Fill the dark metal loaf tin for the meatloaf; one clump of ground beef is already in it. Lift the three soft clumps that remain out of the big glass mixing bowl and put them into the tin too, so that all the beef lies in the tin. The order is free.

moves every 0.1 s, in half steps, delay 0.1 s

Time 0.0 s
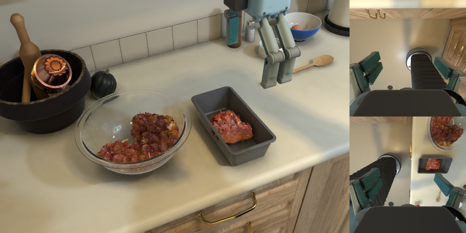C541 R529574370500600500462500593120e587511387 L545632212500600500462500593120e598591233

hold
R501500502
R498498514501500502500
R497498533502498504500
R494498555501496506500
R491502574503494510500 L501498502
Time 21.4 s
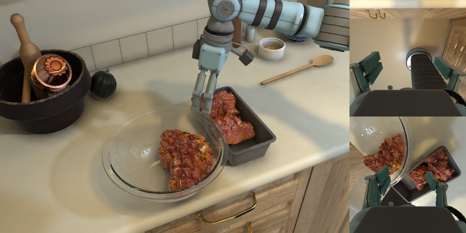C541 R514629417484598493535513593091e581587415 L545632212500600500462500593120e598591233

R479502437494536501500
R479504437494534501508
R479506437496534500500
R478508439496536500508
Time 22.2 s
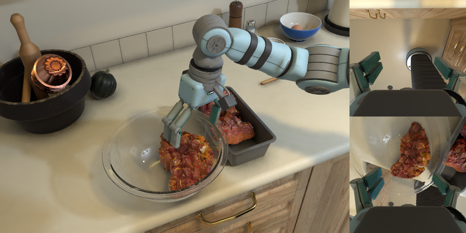C541 R505632391483598496578516560115e569600397 L545632212500600500462500593120e598591233

R493510477499514498500
R498502492
hold
hold
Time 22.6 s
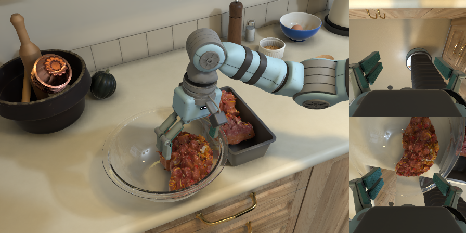C541 R503634385484599498585515551116e567602391 L545632211500600500462500593120e598591233

hold
hold
R500502500
hold
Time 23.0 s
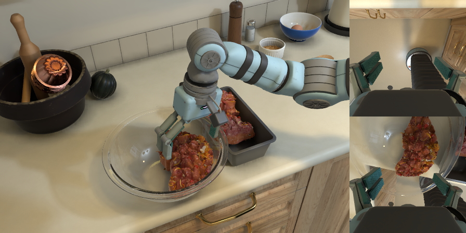C541 R503635385484599498585515551116e567602391 L545632212500600500462500593120e598591233

hold
hold
R499518503504498498500
R499540503506496495500
R500560500509496491500
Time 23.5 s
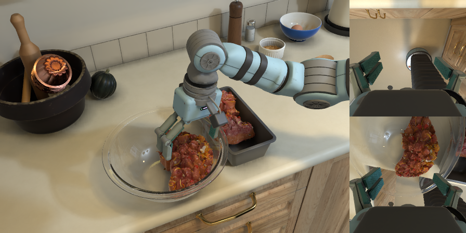C541 R503636385484599499584514552116e567603391 L545632212500600500462500593120e598591233

R497568499510496493500
R495564496508496494500
R493554495507496496500
R489546492505498497500
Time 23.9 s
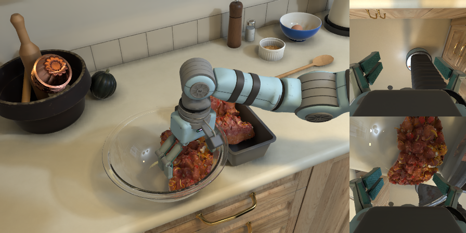C541 R502650385491600504583506555116e566606385 L545632212500600500462500593120e598591233

R486538489504500500487
R485534488
R483530489501500502475
R483528489
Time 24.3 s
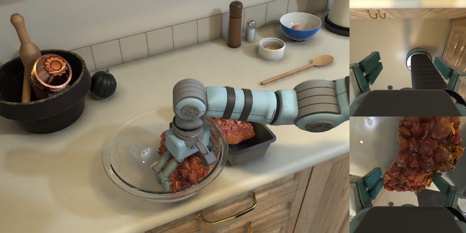C541 R500658384493600507583502556110e563606378 L545632211500600500462500593120e598591233

R486532489500500500490
R490526494500500500490
R494518496500500500490
R497514499500500500490
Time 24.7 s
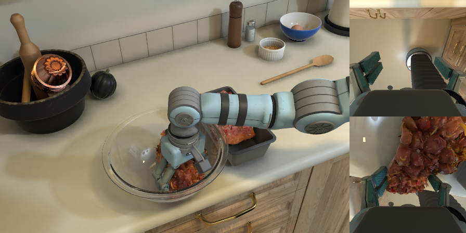C541 R497660382493600506583503555094e561604375 L545632211500600500462500593120e598591233

R499510498500498500490
R501508497502498499490
R502508499502500499490
R500510500499500498490
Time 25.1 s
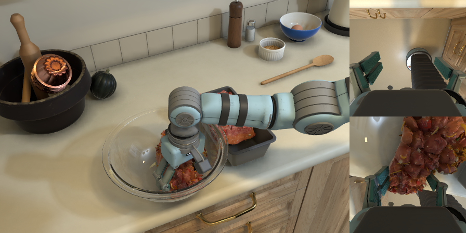C541 R497660382492599507583503555086e561605375 L545632211500600500462500593120e598591233

R500510500499498498490
R500510500501498497490
R500510500501498497490
R500510500501498497490
